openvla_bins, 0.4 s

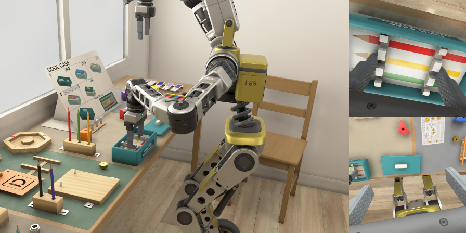R -133 -352 1593, -6 93 36, 17 -35 92, 110. L -149 89 1408, -6 93 36, -30 33 -89, 85. Base. Camera 654, 6 -93 -36

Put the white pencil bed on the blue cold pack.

128 128 128 128 128 128 255 128 132 129 128 128 128 175 128 128 128
